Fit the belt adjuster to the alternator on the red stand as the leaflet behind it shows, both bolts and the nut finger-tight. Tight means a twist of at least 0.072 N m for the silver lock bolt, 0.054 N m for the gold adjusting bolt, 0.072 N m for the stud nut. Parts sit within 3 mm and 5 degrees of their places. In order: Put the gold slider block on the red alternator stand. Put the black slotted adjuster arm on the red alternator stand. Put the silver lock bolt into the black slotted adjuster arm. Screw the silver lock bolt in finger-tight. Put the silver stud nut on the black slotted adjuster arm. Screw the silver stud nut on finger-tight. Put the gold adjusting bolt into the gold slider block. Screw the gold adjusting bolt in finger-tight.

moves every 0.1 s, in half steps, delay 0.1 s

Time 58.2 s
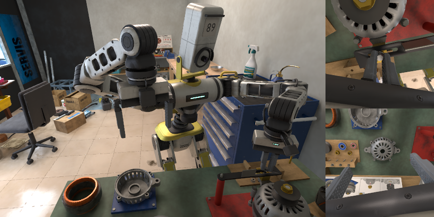C525 R490560347500600500594500535110e441536390 L585610362500600500406500534011e630562417

L500504500
L500504500
hold
hold
L500502500501544498500
L500502500501588498500
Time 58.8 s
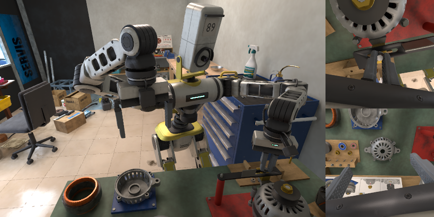C525 R490560347500600500594500535110e441536390 L585610362500600500406500534011e630563417

L500502500500602500500
L500502500502604501500
L500502500502604501500
L500502500500604500500
L500502500500604500500
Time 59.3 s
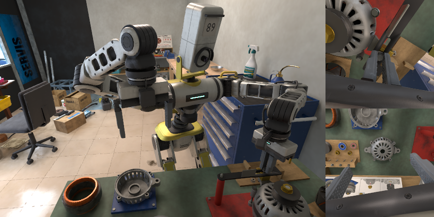C525 R490560347500600500594500535110e441536390 L585610362501600500479500598011e630565417

L500502500502604501500
L502502501502604501500
L502502501500604500500
L502502501500604500500
L502502501502596501500
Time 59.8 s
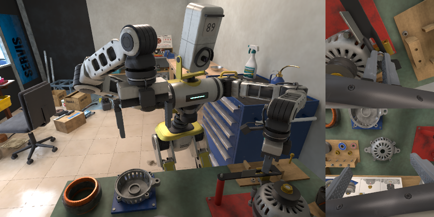C525 R490560347500600500594500535110e441536390 L585610362501600499563500578011e631566417

L500502500502560501500
hold
hold
L502502501500500500500
hold
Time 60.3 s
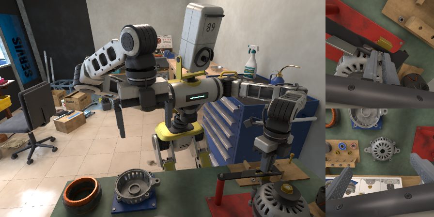C525 R490560347500600500594500535110e441536390 L585610362500600500591500541011e631567417

hold
L500502500500452500515
L500502500500404500509
L500500500500386500500e501490503
L500498500500386500500
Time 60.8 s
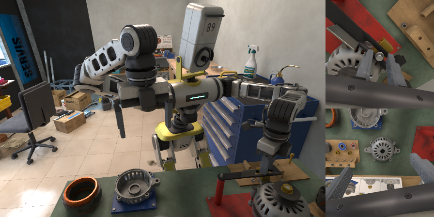C525 R490560347500600500594500535110e441536390 L585611362500600500564500577020e631566417

L500498500500386500500
L498500499500386500500
L498500499500386500500
L500500500500386500500
L502500501500386500500
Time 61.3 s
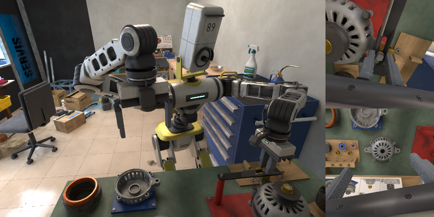C525 R490560347500600500594500535110e441536390 L584610362500600500461500592020e630565417

L501500498500386500500
L500500500500386500500
L500500500500386500500e499486502
L500500500500386500500
L500500500501386498500
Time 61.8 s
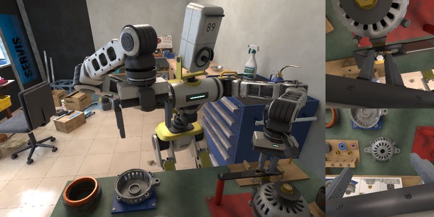C525 R490560347500600500594500535110e441536390 L585611362500600500402500520020e630563417

L500500500501386498500
L500500500498386499500
L500500500498386499500
L500500500500386500500
L500500500500386500500
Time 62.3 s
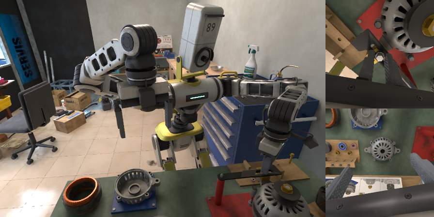C525 R490560347500600500594500535110e441536390 L585611362500600500437500423020e630561418

L500498500500402500480
L500498500500484500500
L500500500500568500500
L500502500500606500500
L500502500500614500500
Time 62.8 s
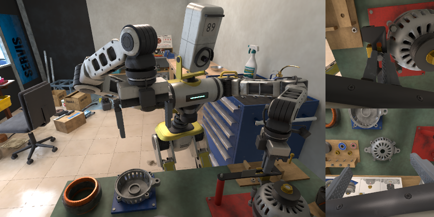C525 R490560347500600500594500535110e441536390 L585610362500600500469500405011e630560418

L500502500502614501500
L500502500500614500500
L500502500500614500500
L500502500500614500500
L502502501500614500500e502502501
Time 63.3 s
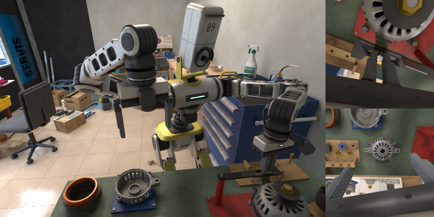C525 R490560347500600500594500535110e441536390 L585610362500600500400500493011e630563417

L502502501500614500500
L502502501500614500500
L502502501502614501500
L502502501500614500500
L502502501500614500500
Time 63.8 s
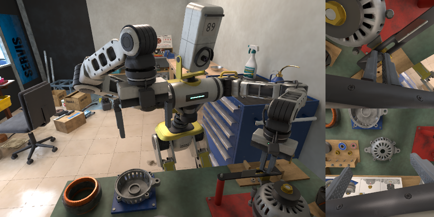C525 R490560347500600500594500535110e441536390 L584610362500600500447500585011e630565417

L502502501500614500500
L502502501500614500500
L502502501500614500500
L503502499500614500500
L503502499500614500500
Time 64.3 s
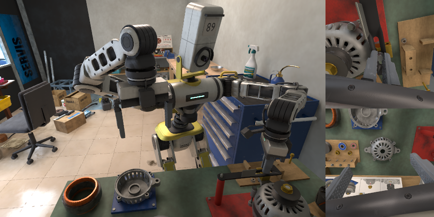C525 R490560347500600500594500535110e441536390 L584610362500600500551500586011e631567417

L503502499500604500500
L503502499500564500500
L503502499500524500500
hold
hold
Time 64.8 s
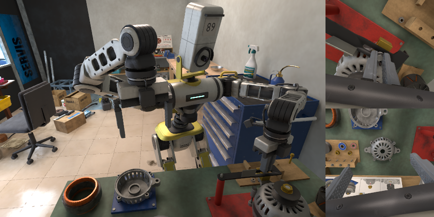C525 R490560347500600500594500535110e441536390 L585610362500600500592500540011e631567417

L501502498500450500514
L501502498501402498509
L501502498501384498500e499488502
L500498500500384500500
L500498500500386500500
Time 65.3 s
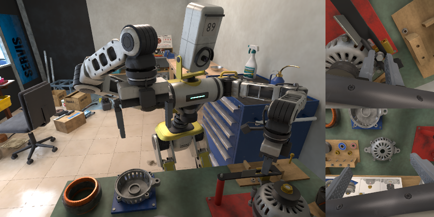C525 R490560347500600500594500535110e441536390 L585611362501600500545499589020e630566417

L500500500500386500500
L500500500498386499500
L500500500498386499500
L500500500500388500500
L500500500500388500500
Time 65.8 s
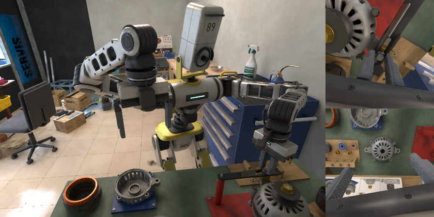C525 R490560347500600500594500535110e441536390 L585611362500600500451500587020e630565417

L500500500500386500500
L500500500500386500500
L500498500500386500500
L500500500500386500500e499488502
L500500500500386500500
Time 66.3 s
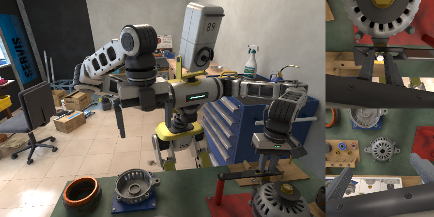C525 R490560347500600500594500535110e441536390 L585611362500600500400500498020e631563417

L500500500501386498500
L500500500501386498500
L498500499500386500500
L500500500500386500500
L500500500500402500480
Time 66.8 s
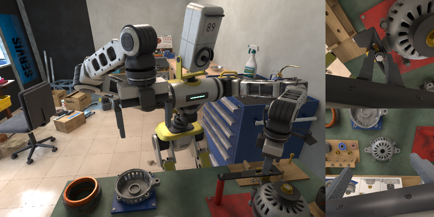C525 R490560347500600500594500535110e441536390 L585611362500600500465500407020e630560418

L500500500500482500500
L500500500500568500500
L500500500500608500500
L500500500500614500500
L500500500500614500500e500502500
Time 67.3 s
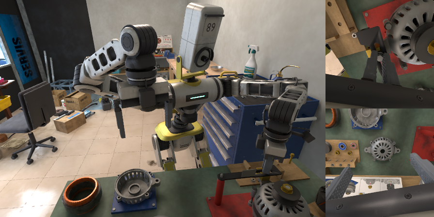C525 R490560347500600500594500535110e441536390 L585611362500600500449500414011e630561418

L500500500500614500500
L500500500500614500500
L500500500499614502500
L502500501499614502500
L502500501500614500500
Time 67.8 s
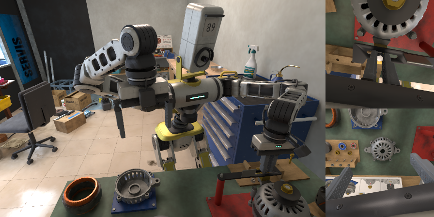C525 R490560347500600500594500535110e441536390 L585611362500600500400500504011e630563417

L502500501500614500500
L502500501500614500500
L502500501500614500500
L502500501500614500500
L502500501500612500500
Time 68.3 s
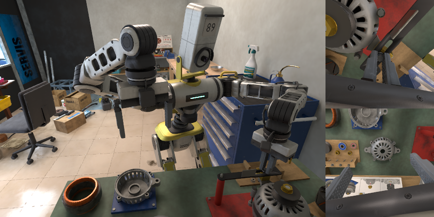C525 R490560347500600500594500535110e441536390 L584611362500600500457500590011e631565417

L502500501500612500500
L502500501500614500500
L503500499500614500500
L503500499500614500500
L503500499500606500500
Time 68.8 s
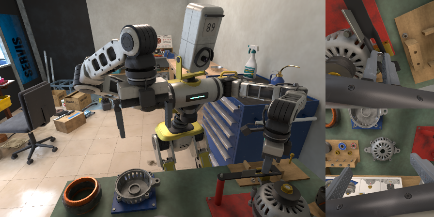C525 R490560347500600500594500535110e441536390 L584611362500600500559500580011e631567417

L503500499500566500500
hold
hold
L501500498500500500500
hold
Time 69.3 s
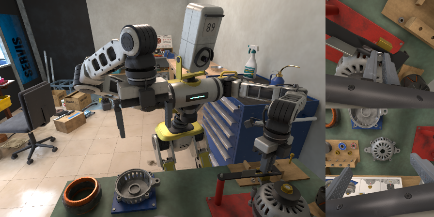C525 R490560347500600500594500535110e441536390 L585611362500600500591500541011e630568417

hold
L503500499500450500514e503492503
L503500499500402500509
L501500498501386498500
L498500499501386498500
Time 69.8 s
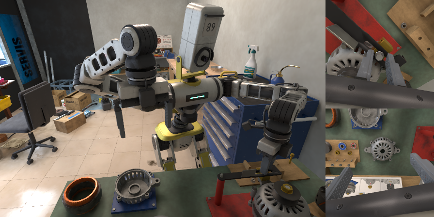C525 R490560347500600500594500535110e441536390 L585611362500600500563500577020e630566417

L500500500498386499500
L500500500498386499500
L500500500500386500500
L498500499500386500500
L500500500500386500500e501490503
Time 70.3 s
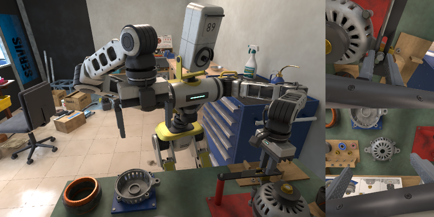C525 R490560347500600500594500535110e441536390 L585611362500600500472500596020e630566417

L500500500500386500500
L500500500500386500500
L500498500500386500500
L500500500500386500500
L500500500501386498500
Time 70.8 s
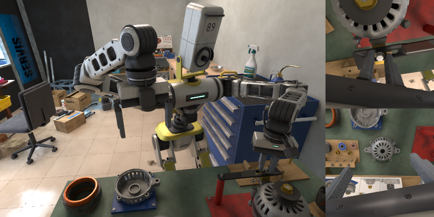C525 R490560347500600500594500535110e441536390 L585611362500600500400500509020e631563417

L500500500501386498500
L499500502500386500500
L499500502500386500500e502488505
L500500500500386500500
L501500498501388498500
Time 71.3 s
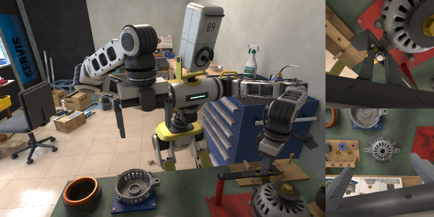C525 R490560347500600500594500535110e441536390 L585611362500600500437500423020e630561418

L500500500501402498480
L500498500500482500500
L500500500499568502500
L500500500500606500500
L500500500500614500500
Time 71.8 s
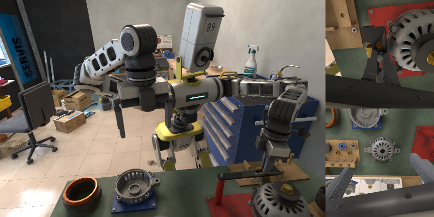C525 R490560347500600500594500535110e441536390 L585611362500600500469500405011e630561418

L500500500500614500500
L500500500500614500500
L500500500500614500500
L500500500499614502500
L500500500501614503500
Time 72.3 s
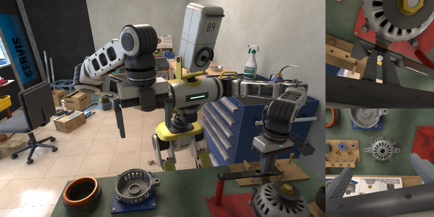C525 R490560347500600500594500535110e441536390 L585611362500600500402500483011e630563417

L502500501500614500500
L502500501500614500500e500500500
L502500501500614500500
L502500501500614500500
L502500501500614500500
